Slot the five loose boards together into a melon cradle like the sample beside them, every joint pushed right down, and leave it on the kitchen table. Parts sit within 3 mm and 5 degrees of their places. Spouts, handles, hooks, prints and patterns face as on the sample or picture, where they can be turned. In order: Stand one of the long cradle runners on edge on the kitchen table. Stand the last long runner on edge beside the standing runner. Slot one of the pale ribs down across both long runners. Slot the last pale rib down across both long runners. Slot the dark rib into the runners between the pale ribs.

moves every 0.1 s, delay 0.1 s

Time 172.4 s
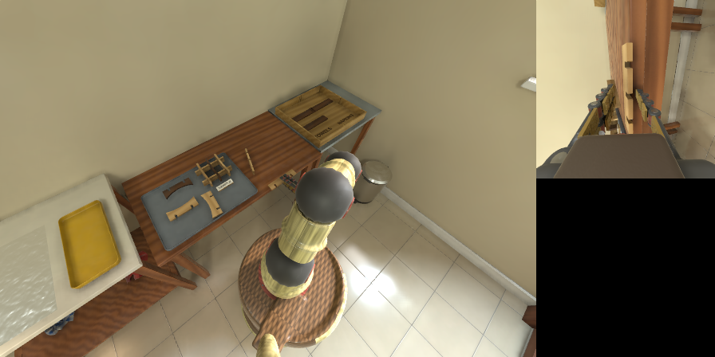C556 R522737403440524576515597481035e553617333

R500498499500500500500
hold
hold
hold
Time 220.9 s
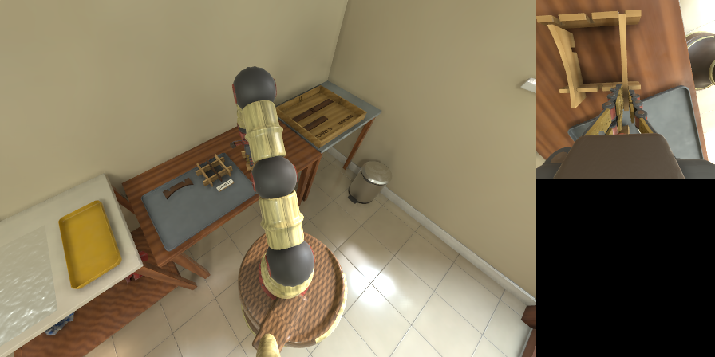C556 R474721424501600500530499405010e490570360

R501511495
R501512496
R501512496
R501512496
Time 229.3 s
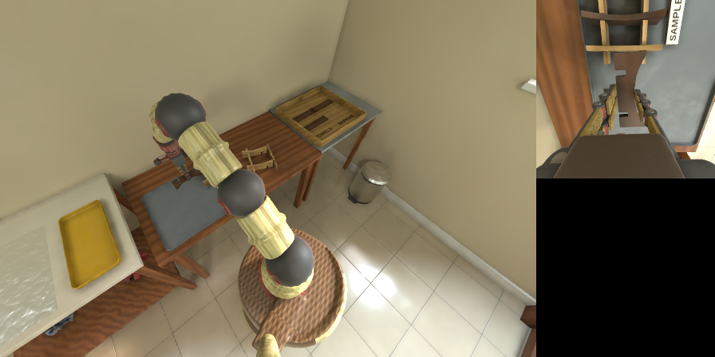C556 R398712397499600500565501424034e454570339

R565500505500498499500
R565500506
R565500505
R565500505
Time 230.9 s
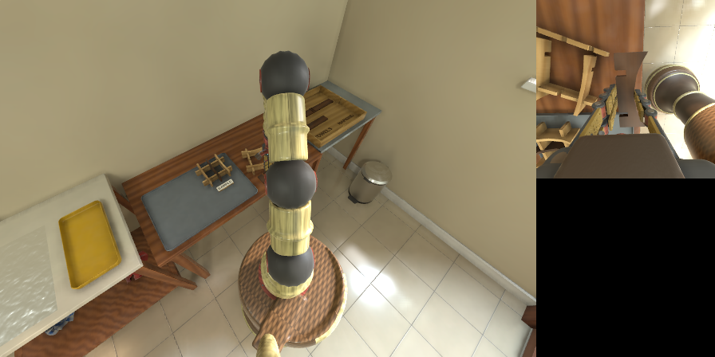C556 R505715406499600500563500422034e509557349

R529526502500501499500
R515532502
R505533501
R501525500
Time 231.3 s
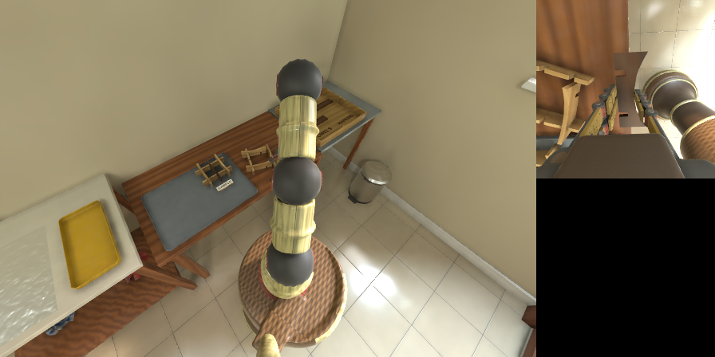C556 R519726408499600499562500421034e516565356

R500515499
R500505499
hold
hold
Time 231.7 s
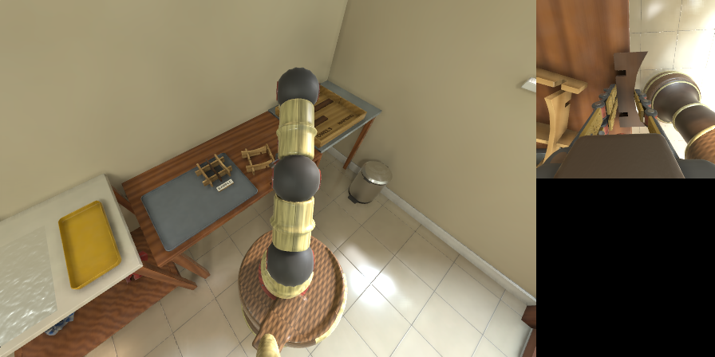C556 R519734407500600500562500421034e517570360

hold
hold
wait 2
R499498498
hold
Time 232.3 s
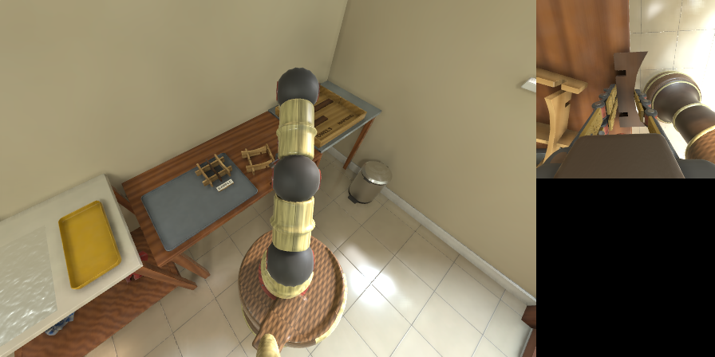C556 R519734408500600500562500421034e517570360

hold
hold
R501500499
R501502499
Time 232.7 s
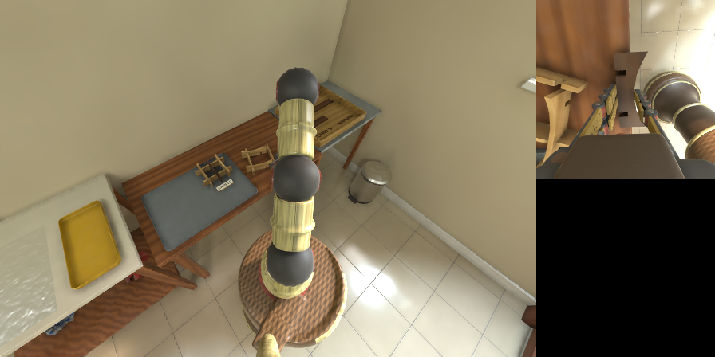C556 R519734408500600500562500421034e517570360

R500503500501501500500
R500503500501501500512
hold
hold
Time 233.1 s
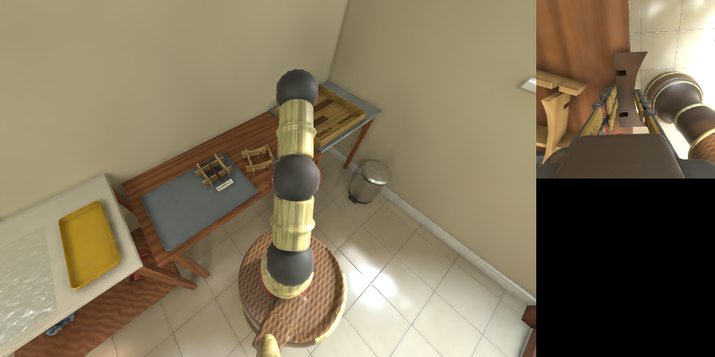C556 R519736408500600500561501421034e517572361

hold
hold
hold
hold
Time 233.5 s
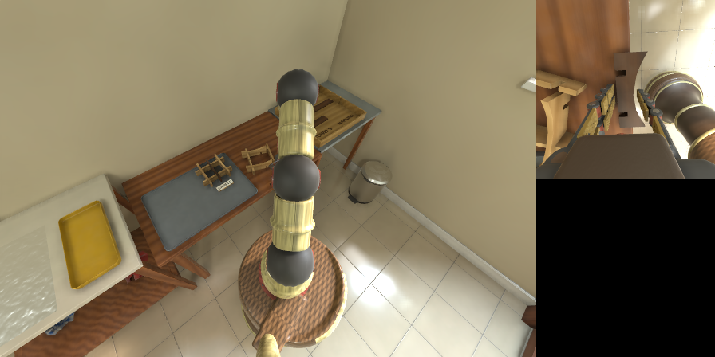C556 R519736408500600500561501421046e517572361

hold
R500496498502499502500
R500493497505499504500
R500492495508500506500
R500493493509500507500
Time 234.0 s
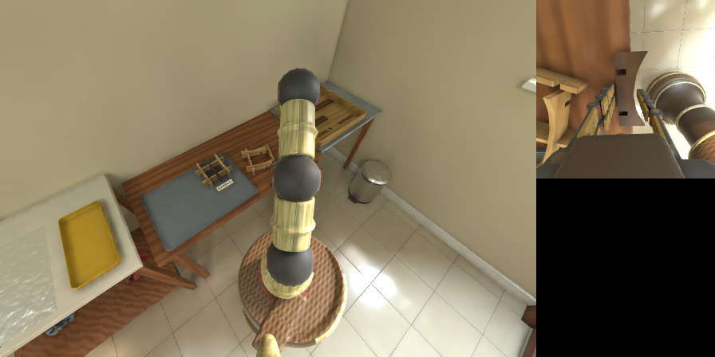C556 R519735407496600505562507422046e519569358

R500495493509500507500
R499496493509500507500
R499498493510500508500
R499498492511500509500
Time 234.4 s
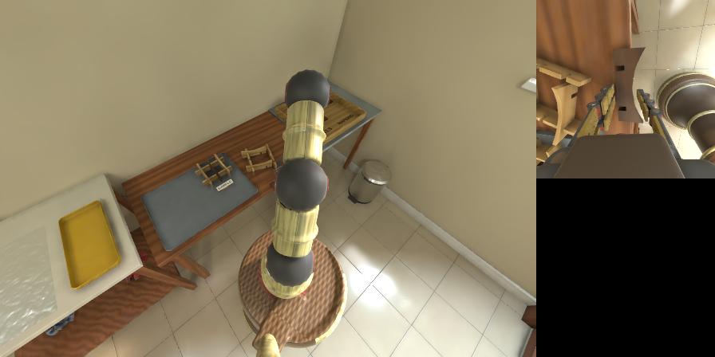C556 R518733405487598517560521423046e522569352

R499498490511500509500
R498499490511500508500
R498500490511499509500
R498501490512499510500
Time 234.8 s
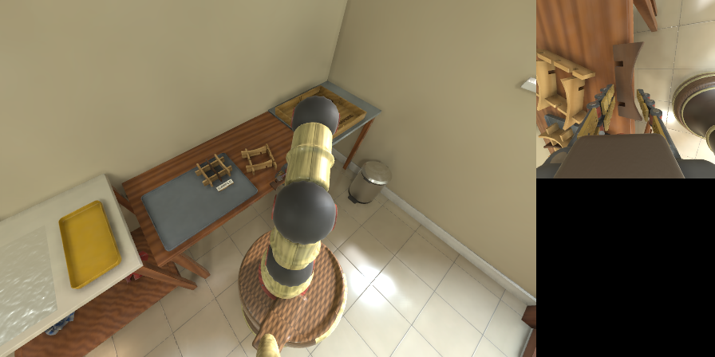C556 R517733402473590535555544429046e526577331

R497503490513500511500
R497504489515500512500
R497504489517500513500
R497504489517500513500
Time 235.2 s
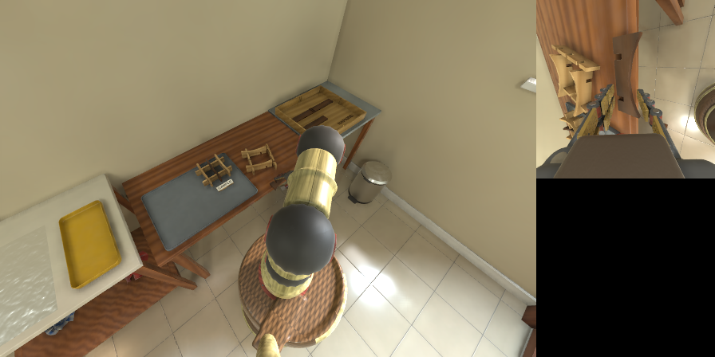C556 R516734399461578549548563439046e529586322

R497505489517500513500
R496505490518500514500
R496503490518500514500
R496500490517500514500
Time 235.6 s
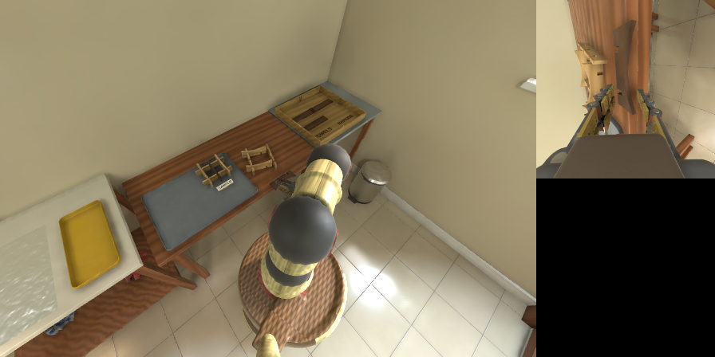C556 R515737396448553567533585459046e538600323

R496499491515500512492
R496499493511500509500
R498498496507500506460
R499498497503499503460
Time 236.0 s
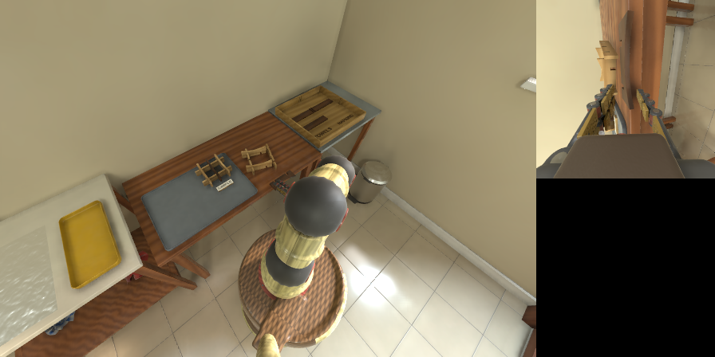C556 R513737392441527576517596479046e545614326

R499499498501499501460
R500498499500500500500
hold
hold
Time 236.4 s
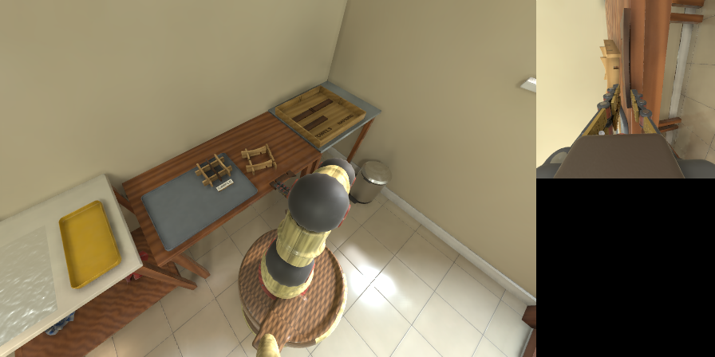C556 R513737392440524576515597481017e547617327

hold
hold
hold
hold
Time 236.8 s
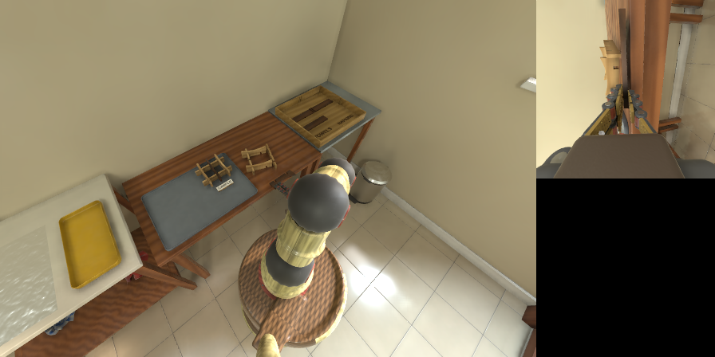C556 R513737392440524576515597481009e547616327

R499492500497500498500
R498484501494500495500
R495472505489500491500
R492463508483500488500
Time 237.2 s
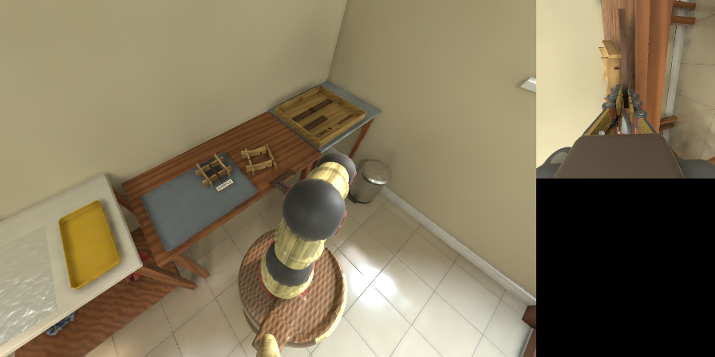C556 R512731393443535574521594472009e541603324

R486456516478500485500
R480455522476501484500
R477461526476502485500
R476470526477502486500
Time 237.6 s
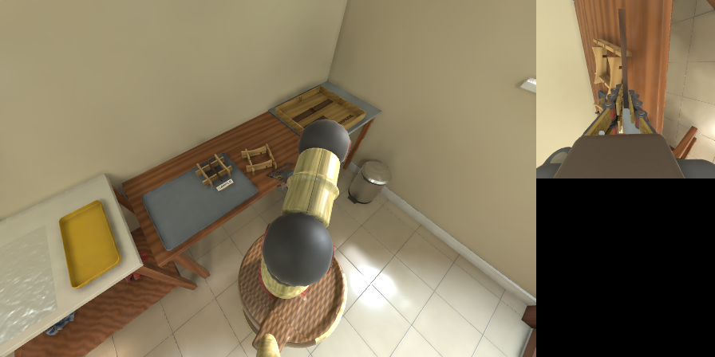C556 R506715401454566559538575445009e528577320

R478478525481503488500
R481487521486503492500
R482494516490503494500
R483497514491503495500
